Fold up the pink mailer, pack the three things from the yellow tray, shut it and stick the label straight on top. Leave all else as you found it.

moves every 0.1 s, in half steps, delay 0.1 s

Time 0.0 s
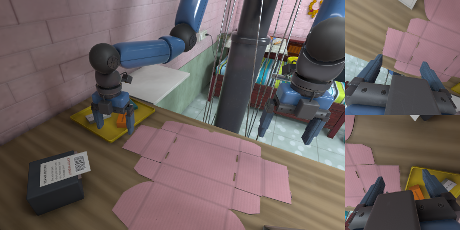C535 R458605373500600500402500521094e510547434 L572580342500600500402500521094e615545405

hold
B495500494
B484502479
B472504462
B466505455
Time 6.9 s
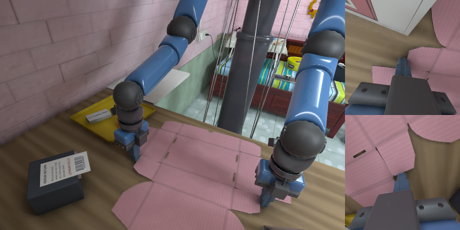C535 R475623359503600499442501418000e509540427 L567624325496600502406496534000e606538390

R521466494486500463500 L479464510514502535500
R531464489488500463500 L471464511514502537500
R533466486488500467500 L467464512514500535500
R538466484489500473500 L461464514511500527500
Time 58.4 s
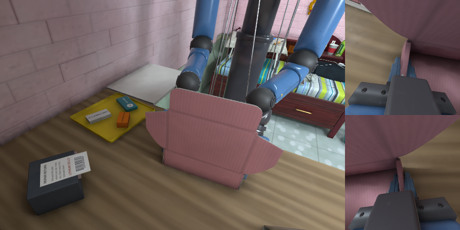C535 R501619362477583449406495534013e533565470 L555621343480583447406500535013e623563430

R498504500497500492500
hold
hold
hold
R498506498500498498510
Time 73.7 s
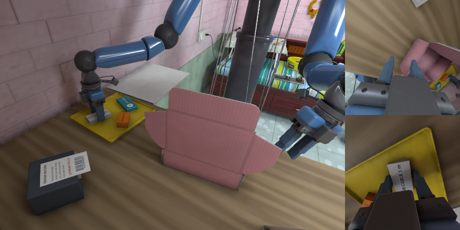C535 R429624413500600500435500576054e495552455 L579596344461592498408461499040e628561418

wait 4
R500498500
hold
hold
hold
R502498500500500500497
hold
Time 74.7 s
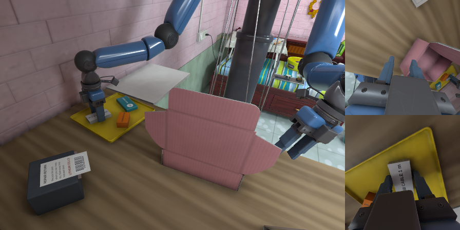C535 R429624413500600500435500576054e495552455 L579596344461592498408461499040e628561418

hold
hold
hold
R500500500500500500497
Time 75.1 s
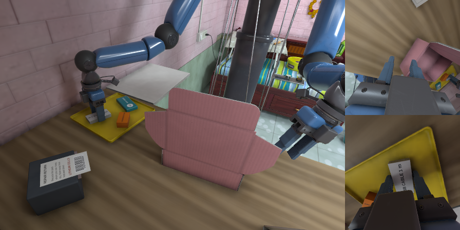C535 R429624413500600500435500576051e495552455 L579596344461592498408461499040e628561418

hold
R500500500500500500497
hold
R500500502500500500497
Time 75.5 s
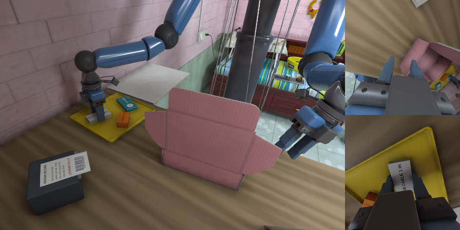C535 R429624413500600500435500576045e495552455 L579596344461592498408461499040e628561418

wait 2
R500478500
R500440500
R504412498
R515402494498498500500
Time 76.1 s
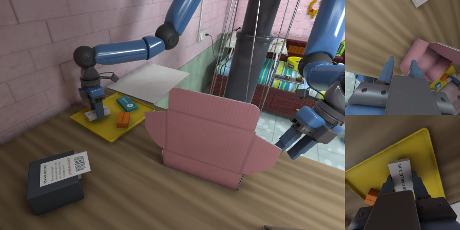C535 R429618413500600500435500576044e496552455 L579596344462592498408461499040e628561418

R538416482496496502500
R569446465494492503500
R590474454494488503500
R597492451492488505500
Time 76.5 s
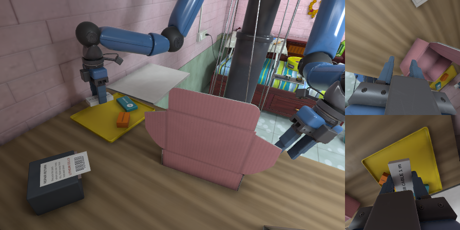C535 R437600408498600497432501574044e502555456 L579596344462592498408461499040e628561418

R599500451492488503500
R597500451492488503500
R597500451492488503500
R598500453490488503500
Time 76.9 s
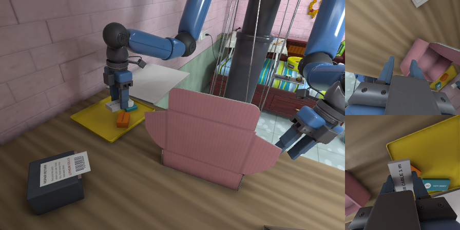C535 R459599398495600492426502567044e515560459 L579596344461592498408461499040e628561418

R597500451490488503500
R597500451492488505500
R597500451494488503500
R597500449494488503500
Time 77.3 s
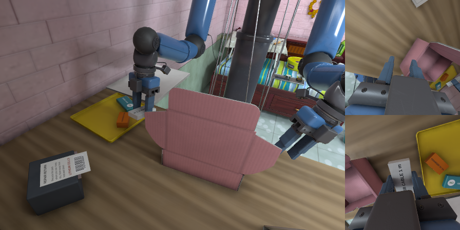C535 R481599387493599485420503560044e525563462 L579596344462592498408461499040e628561418

R597500449496488502500
R597500451500488500500
R595500450502488500500
R595500450504488500500
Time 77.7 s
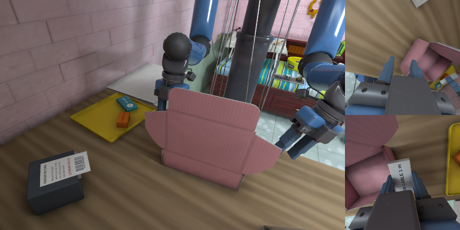C535 R503599376493598482415503552044e530563461 L579596344462592498408461499040e628561418

R597498449504488500500
R597498449504488500500
R595498452504488500500
R595498452504488500500
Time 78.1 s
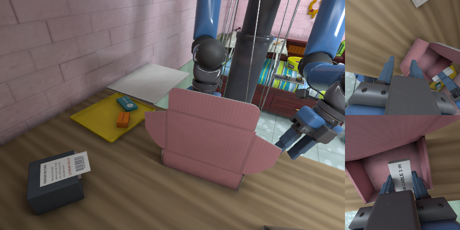C535 R524599365493599485410501544044e534561452 L579596344462592498408462499040e628561418

R586512455506490497500
R569538465508492495500
R544566477512494495500
R519590490517498492500
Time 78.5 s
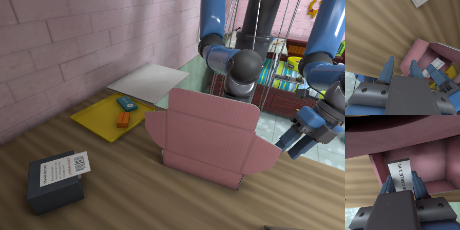C535 R543603356495599490407499537044e539556441 L579596344461592498408461499040e628561418

R502590500515500492500
R496570502508500495500
R496542500502500498500
R498516502
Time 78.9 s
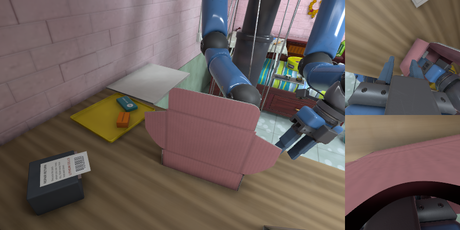C535 R546621354500600500407500536044e540552434 L579596344462592498408461499040e628561418

hold
hold
hold
R500500500500500500507
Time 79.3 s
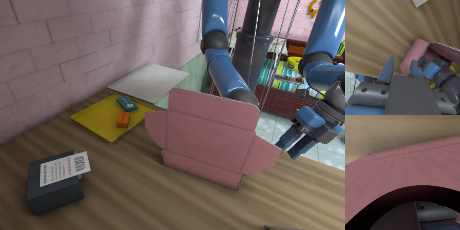C535 R546624355500600500407500536044e539552433 L579596344461592498408461499040e628561418

hold
hold
hold
hold
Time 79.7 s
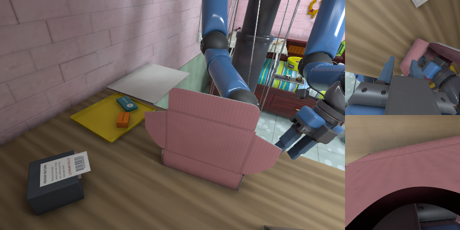C535 R546624355500600500407500536051e539552433 L579596344461592498408461499040e628561418

hold
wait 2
R500464502496500502500
R500426504494500503500
R500408504492500503500
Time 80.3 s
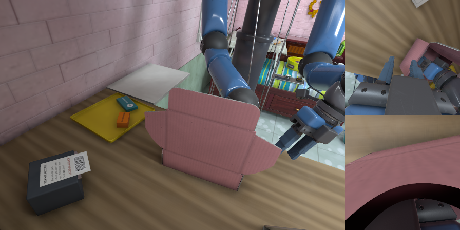C535 R546621355499600499407500536051e539553435 L579596344461592499408461499040e628561418

R495406507490500503500
R468428520490496505500
R437456533492492505500
R418482541494490505500
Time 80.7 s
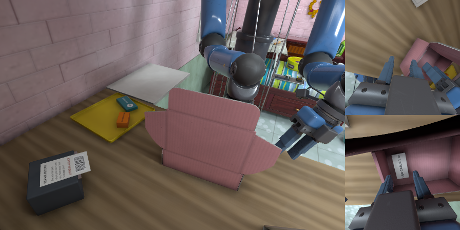C535 R543602357497600492406500534051e539556441 L580596344461592498408461499040e628561418

R408496546496488504500
R408500546496488504500
R410502546496488504500
R410502546494488505500
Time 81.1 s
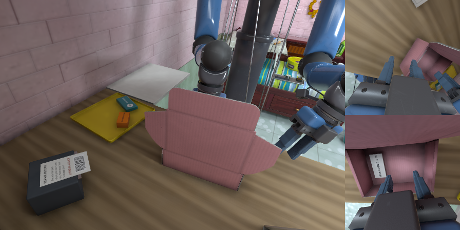C535 R523599366495599487404499526051e533560451 L579596344461592498408461499040e628561418

R410500544494490505500
R410500546496490504500
R411502548498488504500
R413504550500488502500
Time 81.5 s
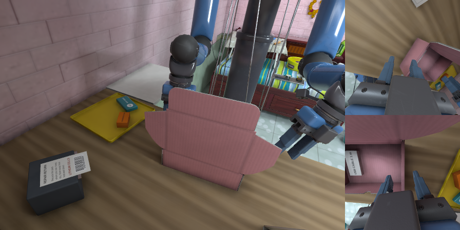C535 R503600376494598483402497518051e529563460 L579596344461592498408461499040e628561418

R415504551504488502500
R417506555508490501500
R418506559512490499500
R420506559514488497500
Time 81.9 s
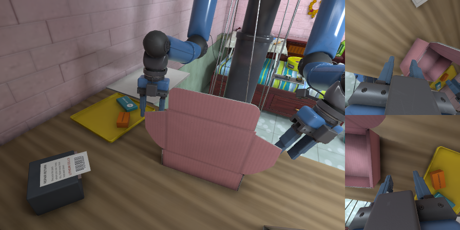C535 R484601388495599485400496509051e526563464 L579596344461592498408461499040e628561418

R418508561514488497500
R418508561514488497500
R422510559514490497500
R438526545510492499500
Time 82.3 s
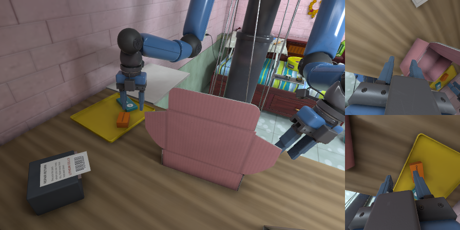C535 R466603401499600494400499499051e519562462 L579596344461592498408461499040e628561418

R461542530508494499500
R481530514
R496508504
hold
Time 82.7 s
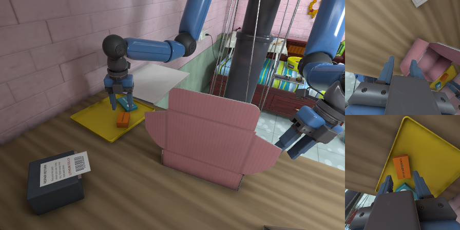C535 R456609408501600500400501494051e514561461 L579596344461592498408461499040e628561418

hold
hold
hold
R500530500
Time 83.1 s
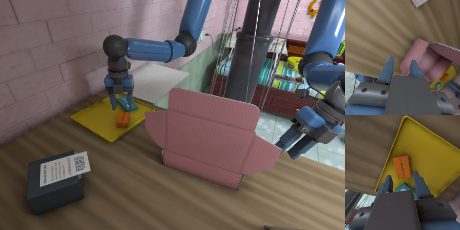C535 R456609409500600500400500494051e515561462 L579596344461592498408461499040e628561418

R500560500
R500566500
R500556500
R500532500
